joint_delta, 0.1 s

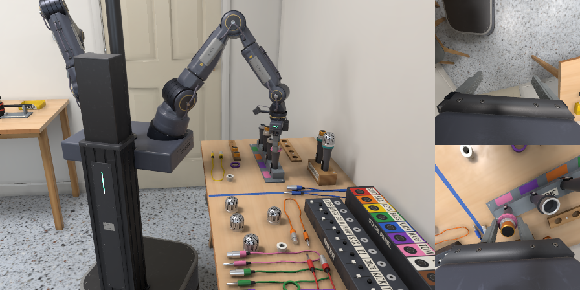R joints 38 24 -50 107 25 38 -8, 137 -580 130, -1 0 -100, 100 -1 -1, 42. L joints 24 3 -5 105 -19 63 -22, 337 427 288, 0 0 -100, 0 100 0, 110. Torso joints 536. Base. Camera -1307 -731 734, 89 24 -38, 27 -96 0

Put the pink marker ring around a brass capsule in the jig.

R506500505498504504495516 B500500500
